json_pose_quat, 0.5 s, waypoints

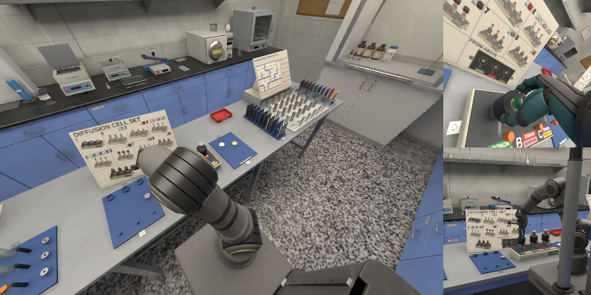R 488 59 123, -1 0 -100, 78 -62 -1, 45, tips 14 10 105, 19 67 105, 4 68 105. Base. Camera 2 112 697, 54 -42 -73, -61 -79 0
{"arm": {"position": [0.488, 0.059, 0.123], "rotation": [0.002, -0.901, -0.434, 0.002], "gripper": 0.045, "thumb": [0.014, 0.010, 0.105], "index": [0.019, 0.067, 0.105], "middle": [0.004, 0.068, 0.105]}, "base": [0.000, 0.000, 0.000]}

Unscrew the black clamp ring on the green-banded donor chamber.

{"arm": {"position": [0.486, 0.056, 0.123], "rotation": [0.002, -0.683, -0.731, 0.003], "gripper": 0.030, "thumb": [0.012, 0.042, 0.096], "index": [0.018, 0.047, 0.101], "middle": [0.004, 0.057, 0.103]}}
